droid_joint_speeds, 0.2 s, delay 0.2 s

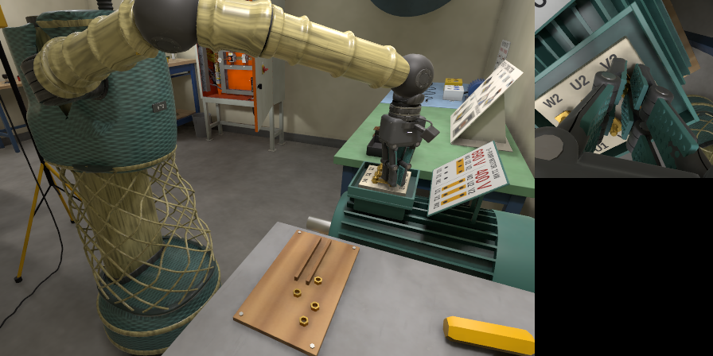R joints 107 11 56 61 120 73 93, 943 -11 88, 0 0 -100, -78 -62 0, 8. Torso joints 579. Base. Camera 978 -737 420, -41 79 -44, 89 45 -3

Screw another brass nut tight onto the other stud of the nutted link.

[0.08, -0.07, -0.19, 0.00, 0.16, -0.08, 1.39, 1.00, 0.000, 0.000, 0.000, 0.00]
